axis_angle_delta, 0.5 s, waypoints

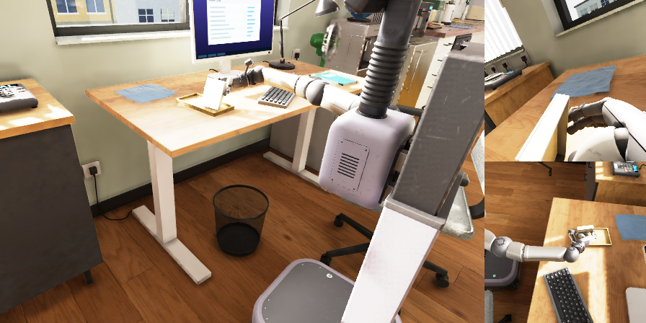R 693 -154 814, -8 94 -34, 100 7 -4, 77, tips 7 -9 101, 18 82 105, 2 78 107, -11 102 97. Camera -132 706 1190, 53 -68 -50, -77 -64 6

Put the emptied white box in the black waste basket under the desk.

position: -5.8 -0.8 9.6; rotation: -0.70 -0.09 -0.71 27.5; gripper: 6.2; thumb: 0.0 0.9 0.1; index: -0.1 -0.8 0.1; middle: 0.0 -0.7 0.0; ring: 0.0 0.0 0.0
